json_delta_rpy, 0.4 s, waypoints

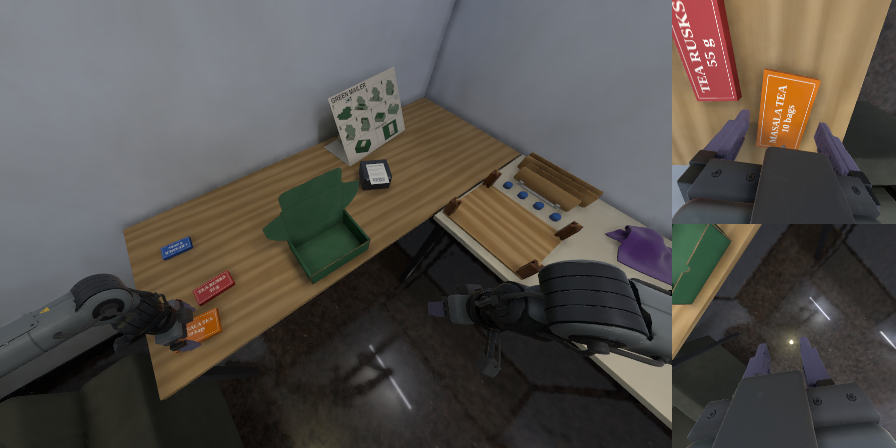R 344 -251 211, 21 12 -97, 0 -99 -12, 44. L 327 421 44, 0 0 -100, -90 -44 0, 94. Base. Head 0 57. Camera 230 0 756, 54 0 -84, 0 -100 0

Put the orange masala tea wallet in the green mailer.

{"right": {"position": {"x": -0.4, "y": 0.5, "z": -0.3}}, "left": {"position": {"x": 0.5, "y": -1.2, "z": -28.7}, "rotation": {"roll": 0.0, "pitch": -0.1, "yaw": 0.0}}, "base": {"forward": 0.0, "left": -0.1, "turn_left": 0.0}, "head": {"pan": 0.1, "tilt": -0.1}}
